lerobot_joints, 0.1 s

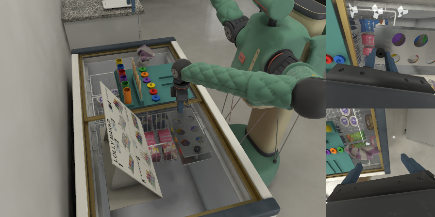R joints -11 117 24 104 119 -94 23, 632 -555 273, 0 0 -100, 0 -100 0, 110. L joints 131 47 -125 127 -69 72 54, 599 179 78, 0 0 -100, 25 97 0, 26. Torso joints 475. Base. Camera 967 1026 906, -24 -70 -67, -95 32 0
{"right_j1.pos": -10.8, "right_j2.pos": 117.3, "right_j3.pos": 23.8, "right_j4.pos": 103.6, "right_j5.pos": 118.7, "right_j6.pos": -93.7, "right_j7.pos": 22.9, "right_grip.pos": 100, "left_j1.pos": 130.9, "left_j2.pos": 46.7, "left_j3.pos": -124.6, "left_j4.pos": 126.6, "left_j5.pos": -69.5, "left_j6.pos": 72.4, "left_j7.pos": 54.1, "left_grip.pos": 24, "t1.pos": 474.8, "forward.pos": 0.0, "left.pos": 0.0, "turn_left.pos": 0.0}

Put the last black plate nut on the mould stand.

{"right_j1.pos": -10.8, "right_j2.pos": 117.3, "right_j3.pos": 23.7, "right_j4.pos": 103.6, "right_j5.pos": 118.7, "right_j6.pos": -93.7, "right_j7.pos": 22.8, "right_grip.pos": 100, "left_j1.pos": 129.6, "left_j2.pos": 46.9, "left_j3.pos": -124.0, "left_j4.pos": 126.8, "left_j5.pos": -70.6, "left_j6.pos": 72.4, "left_j7.pos": 54.7, "left_grip.pos": 0, "t1.pos": 474.3, "forward.pos": 0.0, "left.pos": 0.0, "turn_left.pos": 0.0}
